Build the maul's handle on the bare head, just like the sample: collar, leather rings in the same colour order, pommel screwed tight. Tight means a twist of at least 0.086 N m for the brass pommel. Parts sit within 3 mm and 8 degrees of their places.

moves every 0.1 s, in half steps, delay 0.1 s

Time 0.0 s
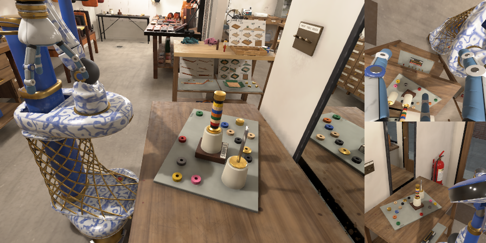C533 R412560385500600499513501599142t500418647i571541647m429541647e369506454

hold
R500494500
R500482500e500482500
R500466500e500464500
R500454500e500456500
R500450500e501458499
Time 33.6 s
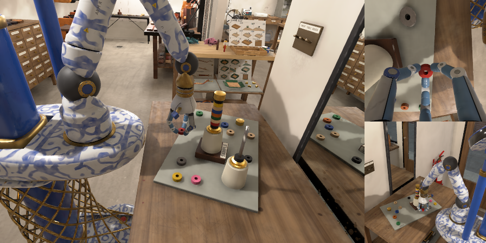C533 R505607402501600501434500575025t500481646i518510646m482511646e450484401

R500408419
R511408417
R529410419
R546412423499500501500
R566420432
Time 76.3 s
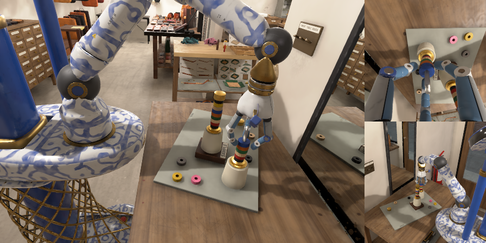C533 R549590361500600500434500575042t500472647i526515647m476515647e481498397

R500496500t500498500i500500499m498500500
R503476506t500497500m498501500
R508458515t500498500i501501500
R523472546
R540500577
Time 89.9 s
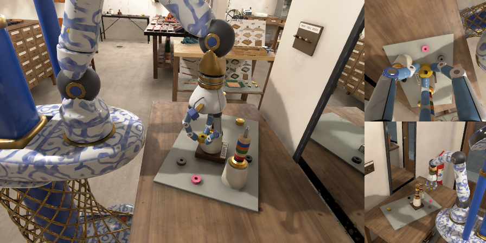C533 R525580361500600499443500582024t500480646i518510646m483510646e454484388

R588422501503484500500
R588436501503486500500e560524510
R584452500500488500500m515490492
R571470501500492500500
R552486501501496499500
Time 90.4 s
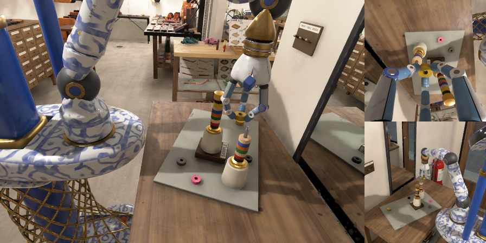C533 R545567361499600500435499576024t500479646i518510646m483509646e469490390

R530496500
hold
hold
hold
hold
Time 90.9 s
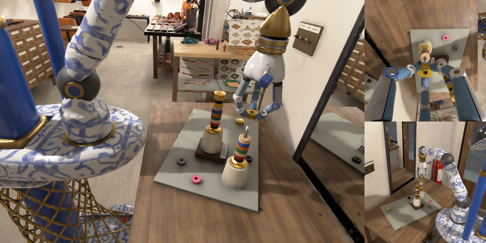C533 R548567361500600500434500575024t500479646i518510646m483509646e472492389

R501520501
R500540503
R501544501
R500540500
R500536500
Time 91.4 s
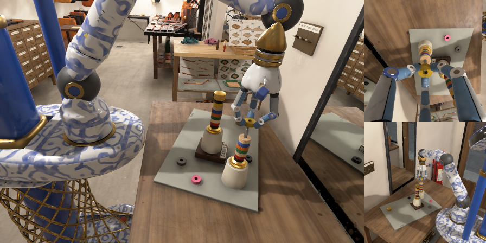C533 R548576361500600500434499575024t500479646i518510646m483509646e474493389

R500534500
R500534500
R500532500
R500520500
hold
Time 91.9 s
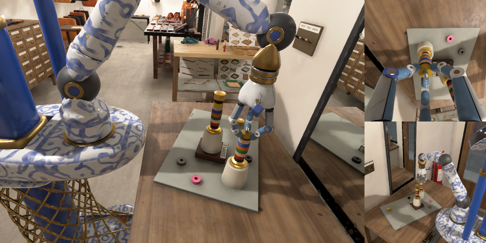C533 R548584362500600500434500575024t500479646i518510646m483509646e476494389

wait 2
Rt500506497i492495496m508495496
Rt500499500i499500500m501500500
Ri501500500m499500500
Rt500499500i501501500m499501500
Rt500498500i501501500m498501500
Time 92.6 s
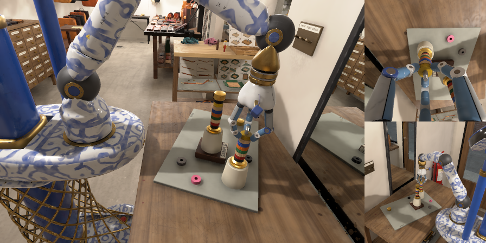C533 R548584362500600500434500575029t500477646i520511647m481511647e476494389

Rt500498500i502501500m498501500
Rt500496500i504502500m495503500
hold
Ri502502500m497502500
hold
R500486503t500498500i501501500m499501500
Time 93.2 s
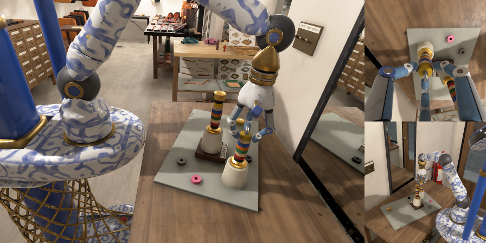C533 R548584362500600500434500575038t500473646i524514647m476513647e476494389

R501462510500498500500
R508470533500494500500
R521508565500492500500e510506529
R536548581500490500500
R546574574500490500500
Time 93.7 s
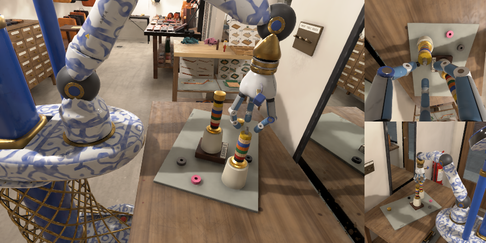C533 R551582371500600500431500572041t500471646i524514647m476514647e478495394

R550588558500490500500
R552598545500488500500
R548602532500488497500
R539602519500492497500e552558510
R525590510500494497500e542552508
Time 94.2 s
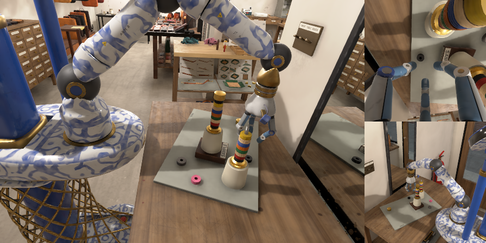C533 R565610385499600500423499564041t500471646i524514647m475514647e494510399

R514568504e527536503
R504540499500498497500
R501518499
hold
hold
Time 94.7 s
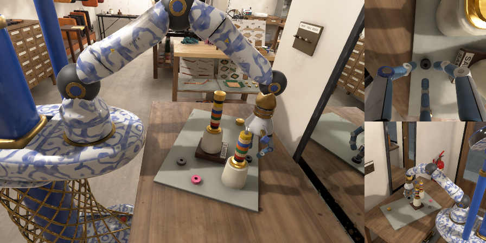C533 R567620386500600500422500563041t500471646i524514647m475514647e497516399

hold
hold
R499518501
R497534500
R499536499
R500526500t500502500i497498500m503498500
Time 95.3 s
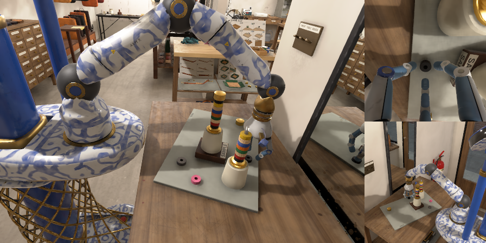C533 R566625386500600500422500563041t500471646i524514647m475514647e499518399

R499514501t500504500i495497500m505497500
hold
R500500500t500504501i495497500m505497500
Rt500504501i495497500m505497500
Rt500505500i495497500m505497500
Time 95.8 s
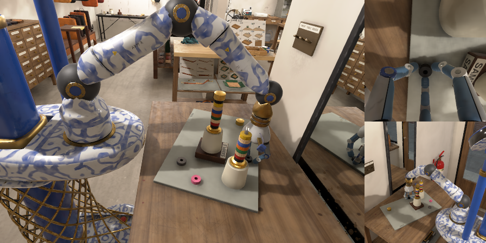C533 R566627386500600500422500563029t500476647i519511647m481511647e500519399

Rt500506500i495497500m505497500
Rt500504498i495497497m505497497
Rt500509496i489493494m511494494
Rt500513493i483490490m517490490
R500496500t500514493i483490490
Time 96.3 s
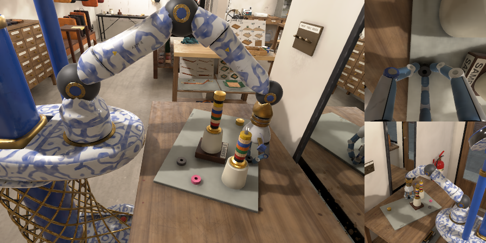C533 R567627386500600500422500563023t500479647i516510647m484509647e500519399

R500478500t500513494
R500456497
R500428492
R501404483501500501500e472462493
R499390472e469460490
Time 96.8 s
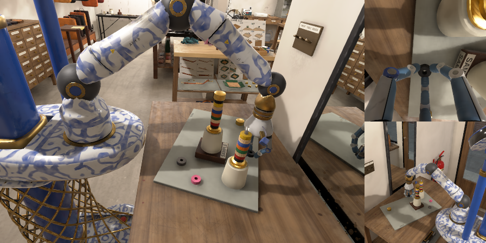C533 R567613384500600500422500563023t500479646i516510646m483509647e495512398

R495386464
R486386458500506500500m517492491
R481388455500510500500
R470390455500514503500
R460396456500516503500
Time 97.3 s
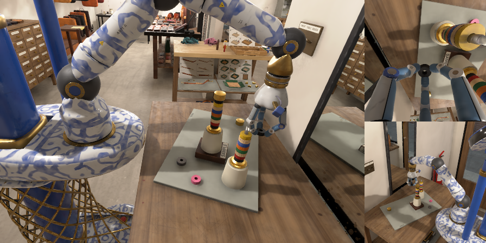C533 R562582373501600500426500568023t500479646i516510646m483509647e485501392

R447408454500516500500
R438426456500512500500e448462493
R445460461500508503500e461474495
R462492470500506503500
R480502481
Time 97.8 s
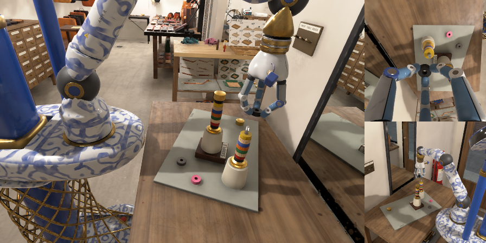C533 R549567362501600500434500575023t500479646i516510646m483509647e472492390

R493502493
R499500499t500512495i485489491m518492490
R500500500
hold
hold
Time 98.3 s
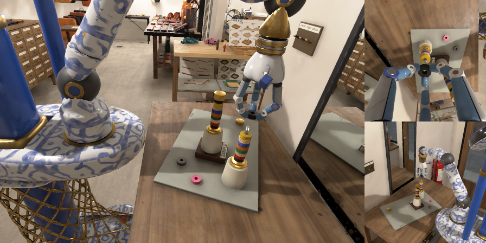C533 R548567361500600500434500575023t500479646i517509646m484510646e472491389

R499516501
R497532503
R499538501
R500536500i484491491m516491491
R500532500
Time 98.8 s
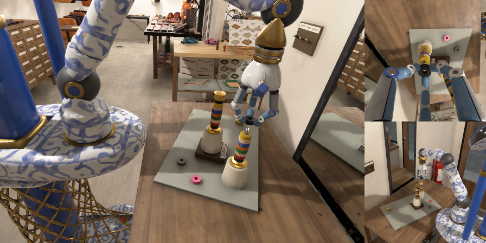C533 R547575361500600500434500575023t500479646i517509646m484510646e473492389

R500528500
R500526500
R499522499
R499512499
hold
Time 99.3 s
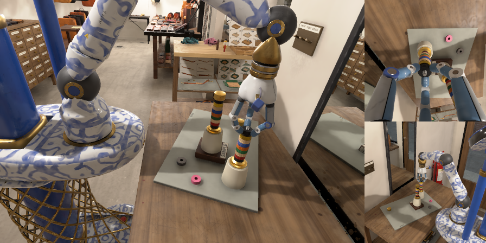C533 R547581362500600500434500575023t500479646i516509646m484509646e475493389

hold
Rt500509496i488493494m513494494
Rt500503499i496497498m505498498
Rt500499500i501500500m499500500
Rt500499500i501500500m499500500
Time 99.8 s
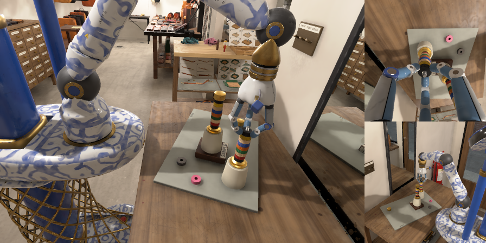C533 R547581361500600500434500575025t500478647i517510647m483510647e475493389

Rt500498500i501501500m499501500
Rt500498500i502501500m499501500
Rt500496500i505503500m496503500
Rt500497500m495503500
Rm497502500
